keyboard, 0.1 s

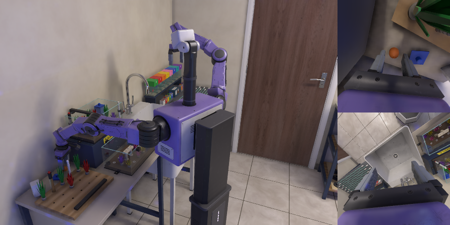R 48 391 1681, 0 100 0, -72 0 -70, 94. L -639 909 1259, -10 99 1, -15 0 -99, 46. Base. Camera 929, 0 41 91, 100 1 0

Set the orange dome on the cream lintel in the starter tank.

L> f4
